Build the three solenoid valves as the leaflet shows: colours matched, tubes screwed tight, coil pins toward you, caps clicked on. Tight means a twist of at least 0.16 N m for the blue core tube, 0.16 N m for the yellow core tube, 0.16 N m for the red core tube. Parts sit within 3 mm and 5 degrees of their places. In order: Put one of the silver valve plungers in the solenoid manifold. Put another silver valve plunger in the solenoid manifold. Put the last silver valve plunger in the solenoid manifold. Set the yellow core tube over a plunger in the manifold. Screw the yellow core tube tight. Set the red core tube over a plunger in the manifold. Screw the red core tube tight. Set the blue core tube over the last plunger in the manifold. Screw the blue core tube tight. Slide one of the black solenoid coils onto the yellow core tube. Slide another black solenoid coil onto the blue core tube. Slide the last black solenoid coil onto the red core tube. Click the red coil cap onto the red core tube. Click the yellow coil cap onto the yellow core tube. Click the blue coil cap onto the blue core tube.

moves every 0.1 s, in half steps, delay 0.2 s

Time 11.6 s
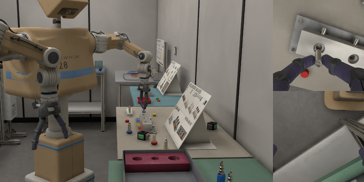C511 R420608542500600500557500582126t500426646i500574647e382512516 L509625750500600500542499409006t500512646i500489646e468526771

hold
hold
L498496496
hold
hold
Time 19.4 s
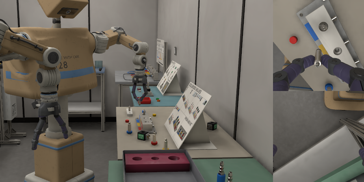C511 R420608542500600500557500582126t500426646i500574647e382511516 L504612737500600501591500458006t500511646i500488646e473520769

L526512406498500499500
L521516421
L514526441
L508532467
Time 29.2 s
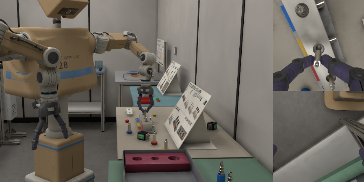C511 R420608542500600500557500582126t500426646i500574647e382512516 L511625730500600500597500474006t500511646i500488646e483525764

L500518497
L498520499
L497522500
L497520500
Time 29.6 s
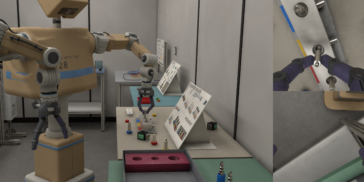C511 R420608542500600500557500582126t500426646i500574647e382512516 L511628729497600503597503474006t500511646i500488646e487527762

L496512502
hold
hold
hold
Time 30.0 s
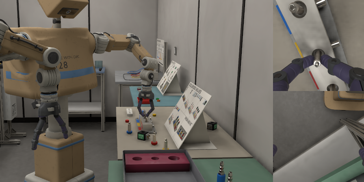C511 R420608542500600500557500582126t500426646i500574647e382512516 L511632730497600503597503474006t500511646i500487646e488528761

L498498499t500495498i500508497
L498500499t500501500i500501500
L498498499t500502500i500498500
L497492500t500504500i500496500
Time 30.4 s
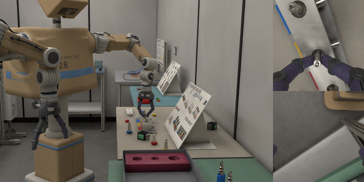C511 R420608542500600500557500582126t500426646i500574647e382512516 L511633729498600503597503474008t500512646i500487646e488528761

L497476500t500511500i500489500
L497456497t500517500i500484500
L498442493t500513500i500488500
L499440483
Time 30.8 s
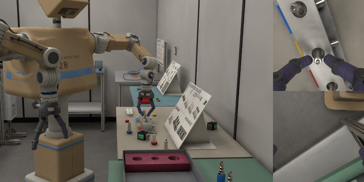C511 R420608542500600500557500582126t500426646i500574647e382512516 L511628729498600502597503474028t500523646i500478647e486527762

L504452461
L510466437
L517478411500498500500
L519482392
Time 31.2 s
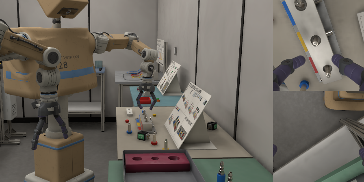C511 R420608542500600500557500582126t500426646i500574647e382512516 L513619722498600502597502474041t500529646i500471647e488527760

L520482382e581526416
L520480382498498499500e577510405
L520482377e575490393
L519488381e563474391
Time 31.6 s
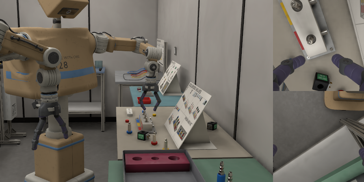C511 R420608542500600500557500582126t500426646i500574647e382511516 L518615698499600502597502476042t500529646i500471647e504531745

L520490382e551464383
L521492378498500499500e544456376
L520496380498498499500e529452369
L522498381e517468371
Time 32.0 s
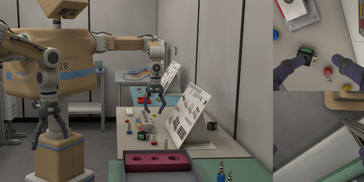C511 R420608542500600500557500582126t500426646i500574647e382512516 L523614673499600502597502476042t500529646i500471647e516525720

L522500381497498497500e504492376
L520504382
L519508387
L518510394
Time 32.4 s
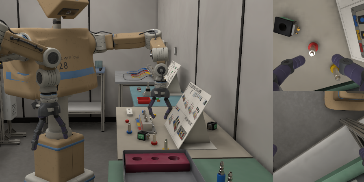C511 R420609542500600500557500582126t500426646i500574647e382512516 L528615648499600501597501478042t500529646i500471647e518521695

L514516411
L510522434
L506530463
L502532486498500496500
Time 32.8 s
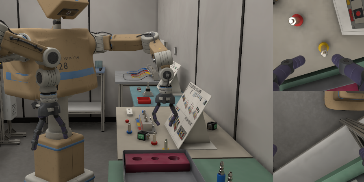C511 R420608542500600500557500582126t500426646i500574647e382512516 L532618629499600501597501478042t500529646i500471647e513525674

L500522500
L499508504498500499500
hold
hold
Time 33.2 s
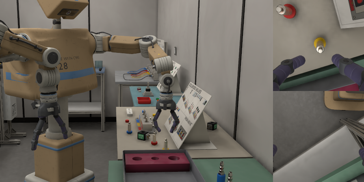C511 R420608542500600500557500582126t500426646i500574647e382512516 L533623627500600501597500478042t500529646i500471647e512529671

hold
hold
L499498504
L499498507
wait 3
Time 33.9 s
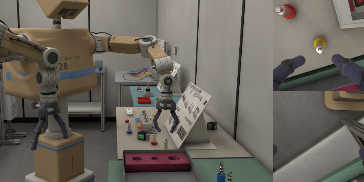C511 R420608542500600500557500582126t500426646i500574647e382512516 L533623627500600500597500478042t500529646i500471647e512529671

L499506502t500499500i500501500
L498516499t500495499i500506499
L500526497t500495500i500505500
L500530497t500497499i500505499
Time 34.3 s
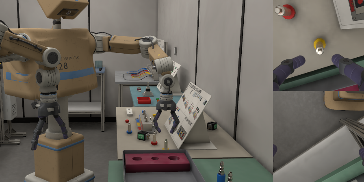C511 R420608542500600500557500582126t500426646i500574647e382512516 L533625627500600500597500478039t500528646i500472646e512530671

L500530500t500493499i500510498
L499530502t500498500i500503500
L497534503t500495499i500507499
L497538503t500503501i500495502
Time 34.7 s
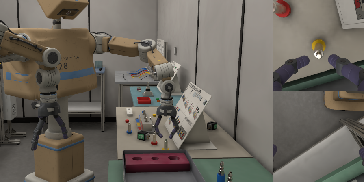C511 R420608542500600500557500582126t500426646i500574647e382512516 L533632626500600501597500478024t500521645i500481645e510535668

L497536503i500495501
L499528504
L499514504
L496502505t500501500
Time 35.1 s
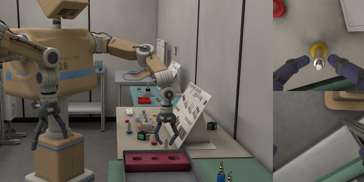C511 R420608542500600500557500582126t500426646i500574647e382512516 L533639626500600501597500478030t500524646i500477646e508541665

hold
hold
Lt500495500i500505500
L499496502
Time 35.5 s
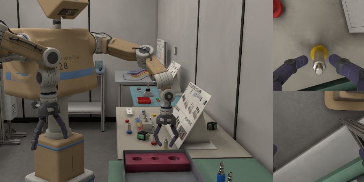C511 R420608542500600500557500582126t500426646i500574647e382512516 L533640626500600500597500478032t500525646i500476646e508541666

Lt500495500
Lt500495500i500505500
Lt500495500i500505500
Lt500495500i500505500
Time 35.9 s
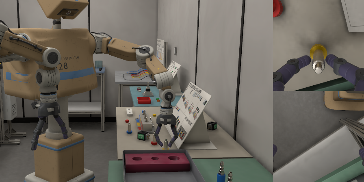C511 R420608542500600500557500582126t500426646i500574647e382512516 L533640626500600500597500478021t500518646i500481646e508541665

Lt500495500i500505500
L498494506499498502500t500497499i500504499
L498478506500490500500t500491496i500515494
L497458503500480500500t500484492i500524488
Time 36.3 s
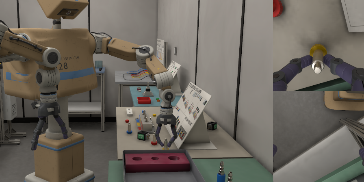C511 R420608542500600500557500582126t500426646i500574647e382512516 L533640626500600500598500478014t500515647i500484647e508541666

L498438506500462500500t500481491i500528485
L495428512500444500500t500481490i500528484
L493426526500424500500t500481490i500529484
L490434545500412500500t500480490i500529485e525458551
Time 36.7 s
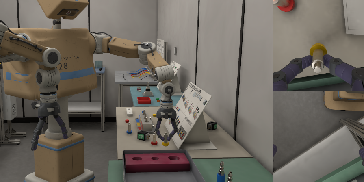C511 R420608542500600500557500582126t500426646i500574647e382512516 L533629626501600500600499504010t500513645i500486646e511534670

L485442572500404503500e530446572
L481450592500402503500e528450590
L476462609500400503500e522464606
L474472615500402503500e512470608
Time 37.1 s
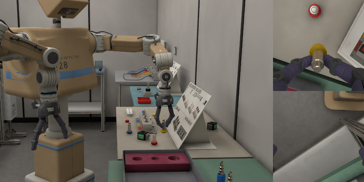C511 R420608542500600500557500582126t500426646i500574647e382511516 L531617639501600500577499564010t500513645i500486646e517525686

L474478618500402503500e503480612
L474480621500400503500e494488611
L476482619502402501500e486486610
L473488620500402503500e475494608
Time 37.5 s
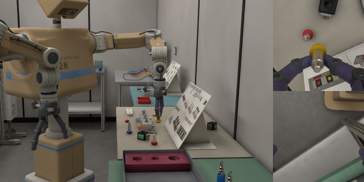C511 R420608542500600500557500582126t500426646i500574647e382511516 L526612662501600499517501599010t500513645i500486646e518520711

L474490615500402503500e468504604
L472498614500402503500
L475510611502402501500
L475526608502402501500
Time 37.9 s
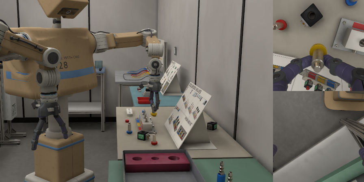C511 R420608542500600500557500582126t500426646i500574647e382511516 L520610686500600499449501586010t500513645i500486646e510521735

L475522608502404501500
L475512611502406501500
L475502611500416500500
L476498598500434500500
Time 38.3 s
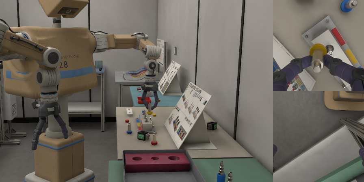C511 R420608542500600500557500582126t500426646i500574647e382511516 L515615709500600500405500532010t500513645i500486646e496527754

L479494585503454500500
L485490566503470500500
L490500542503484500500e470498519
L493512520e493492505
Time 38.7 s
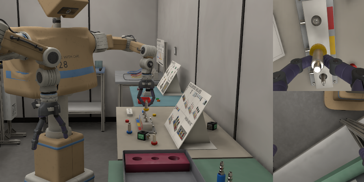C511 R420608542500600500557500582126t500426646i500574647e382511516 L511615727500600500400500496010t500513645i500486646e480530766

L495510506
hold
hold
hold
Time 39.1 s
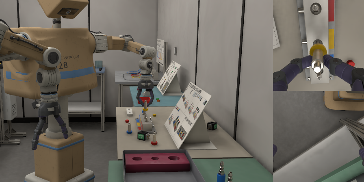C511 R420608542500600500557500582126t500426646i500574647e382512516 L511617730500600500400500493010t500513645i500486646e478529767

hold
L498498499
L498496496
hold
L497496497
hold
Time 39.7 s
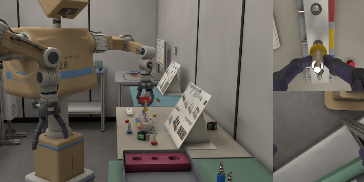C511 R420608542500600500557500582126t500426646i500574647e382512516 L511617730500600500400500493010t500513645i500486646e479529766

hold
L496500502497488497500
L496502505497476497500e492492506
L495504506497470497500
L495508506497470497500
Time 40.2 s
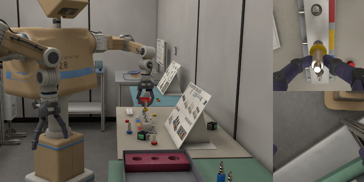C511 R420608542500600500557500582126t500426646i500574647e382512516 L511617730501600499401501488010t500513645i500486646e478529767

L497514503497480497500
L496522502
L497528500
L497530500
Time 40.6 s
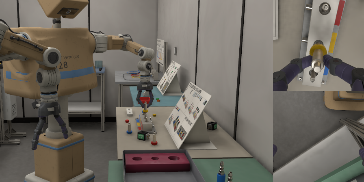C511 R420608542500600500557500582126t500426646i500574647e382512516 L510620731502600498404501471010t500513645i500486646e477528767

L497528497
L496524499
L497512500
hold
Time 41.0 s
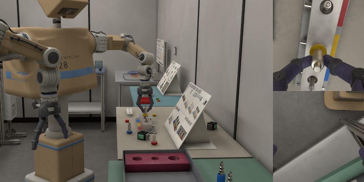C511 R420608542500600500557500582126t500426646i500574647e382512516 L510627730502600498404501471010t500513645i500486646e479529766

hold
hold
L496500499500548500500t500473484i500540474
L497500500500596500500t500471483i500542471
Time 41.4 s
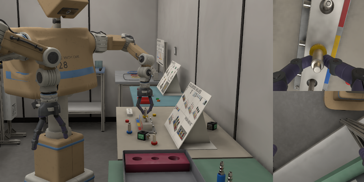C511 R420608542500600500557500582126t500426646i500574647e382512516 L511628731502600498404502471010t500513645i500486646e479529766

L496500499500620500500t500471482i500543470
L496498499500620500500
L494498498500620500500t500472483e507502495
L493498496500620500500
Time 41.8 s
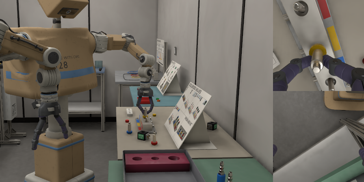C511 R420608542500600500557500582126t500426646i500574647e382512516 L511628731501600497410502544009t500511644i500486646e480528766

L491498498502622501500
L491498498502622501500
L489498498502620501500
L487498499502620501500
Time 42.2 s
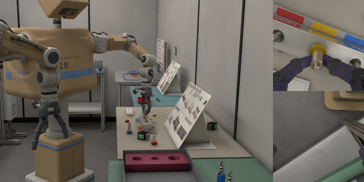C511 R420608542500600500557500582126t500426646i500574647e382512516 L512628730499600497474502597009t500512644i500486646e482528765

L486498501502620501500
L486500504502624501500
Re506500500 L486500504503620503500e507508495
L486498507504620501500
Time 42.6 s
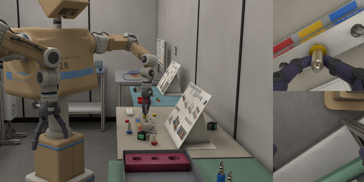C511 R420608542500600500557500582126t500426646i500574647e382512516 L512628730498600499556502583009t500512644i500486645e483527764

L486500507503620500500
L486500509502618501500
L488498511502620501500
L491500511503622500500
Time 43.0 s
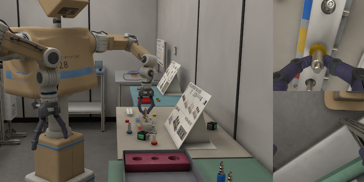C511 R420608542500600500557500582126t500426646i500574647e382512516 L511628729499600501599501512009t500512645i500487645e484528763

L492500512503622500500
L494498510503620500500
L495500512503622500500
L496500510501620498500e492500503
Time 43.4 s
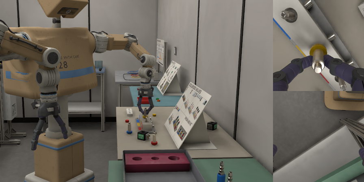C511 R420608542500600500557500582126t500426646i500574647e382512516 L510628729501600502574501433009t500513645i500488645e484527764

L498498509501618498500e489502504
L501498508501620498500e489500504
L499500507501622498500
L500500506500614500500
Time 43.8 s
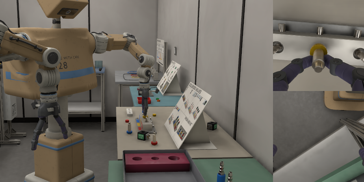C511 R420608542500600500557500582126t500426646i500574647e382512516 L510628730503600501498501400009t500513645i500488645e482527765

L500498503500574500500
L500498503500530500500
hold
hold
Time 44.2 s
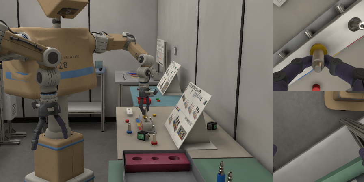C511 R420608542500600500557500582126t500426646i500574647e382512516 L510628730503600499447501415009t500513645i500488645e481526765

L500500500500496500500t500477488i500533480
L500502500500484500500t500492497i500513495
L500500500500450503500t500501500i500499500
L502498501500412506500t500503500i500497500
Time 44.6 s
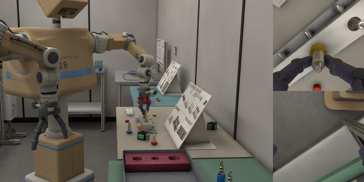C511 R420608542500600500557500582126t500426646i500574647e382512516 L510628730503600499450501413009t500513645i500487645e481527765

L500498503499386504500t500504500i500496500
L500498503499378502500e501506498
L497498500500376500500
L497496500500378500500t500500499
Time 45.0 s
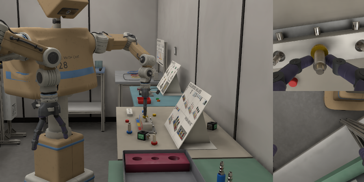C511 R420608542500600500557500582126t500426646i500574647e382512516 L511629730500600500521500402019t500519646i500483646e482527764

L497496500500378500500
L497496500500378500500t500499499
Re503500500 L497498500500376500500e500506500
L497498500500376500500
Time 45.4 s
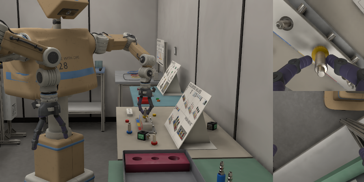C511 R420608542500600500557500582126t500426646i500574647e382512516 L510629731500600500588500453020t500520645i500483646e482527764

L497496500500378500500
L496496499499376502500i500498500
L497496497500380500500t500501501
L498498499500378500500t500502502i500497501
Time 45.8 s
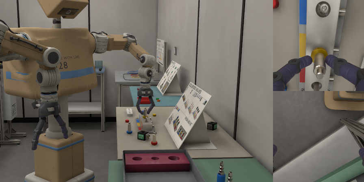C511 R420608542500600500557500582126t500426646i500574647e382512516 L510629731500600500592500540020t500519644i500482646e482528765

L497498500500378500500t500502501e500506497
L497498500500378500500
L497496500500378500500t500501500
L497496500499378502500
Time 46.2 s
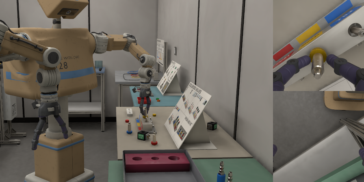C511 R420608542500600500557500582126t500426646i500574647e382512516 L510629730500600500528500596024t500521646i500480647e482528765

L497496500500380500500
L498496499500376500500
Re503500500 L497498500500376500500e499506502
L497498500500376500500
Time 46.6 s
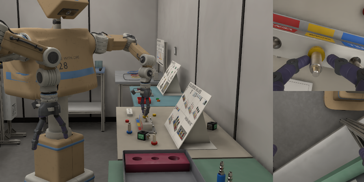C511 R420608542500600500557500582126t500426646i500574647e382512516 L510628730500600500444500583025t500521646i500479647e482528765

L498496499498380499500
L497498500500378500500
L497496500500378500500
L497496500500388500500
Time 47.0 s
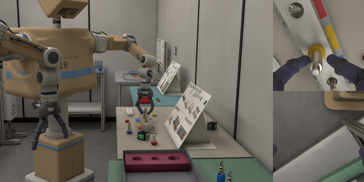C511 R420608542500600500557500582126t500426646i500574647e382512516 L510629731500600500400500508025t500521646i500479647e482528765

L497496500500428500500
L498498499500470500500
hold
hold
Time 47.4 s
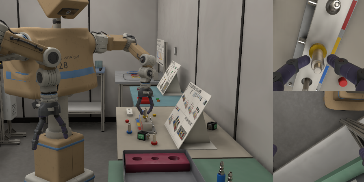C511 R420608542500600500557500582126t500426646i500574647e382512516 L510629731500600500410500456025t500521646i500479647e482528765

L498494496t500495500i500505500
L498492493
Lt500495500i500505500
Lt500495500i500505500
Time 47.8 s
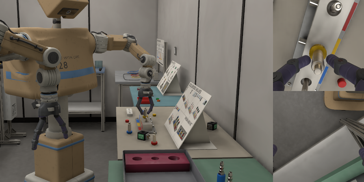C511 R420608542500600500557500582126t500426646i500574647e382512516 L511628730500600500410500456019t500518646i500482647e482528764

Lt500495500i500501499
Lt500499500i500502499
Lt500488494i500520491
L498498499498508499500t500477487i500537479
L498498499500548500500t500469481i500546468
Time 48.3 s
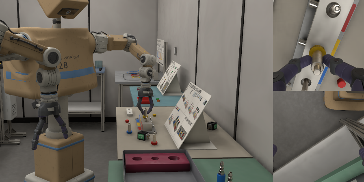C511 R420608542500600500557500582126t500426646i500574647e382512516 L511628730500600500410500456014t500514646i500484647e482528764

L497496500501594498500e500504497
L498496499501616498500i500544470
L497496497500622500500
L497496497500622500500
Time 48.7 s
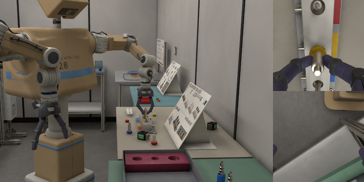C511 R420608542500600500557500582126t500426646i500574647e382512516 L511628730500600500401500511010t500513645i500486646e482529764

L497496497500624500500
L497496497500622500500
Re503500500 L497496497500622500500e500504500
L497496497500624500500
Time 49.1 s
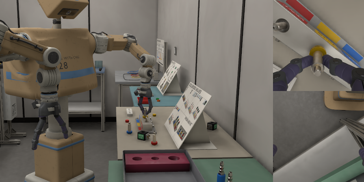C511 R420608542500600500557500582126t500426646i500574647e382512516 L511628730500600500444500583010t500513645i500486646e483528764

L497496497500624500500
L495496496500624500500
L495496496500624500500
L495496496500624500500
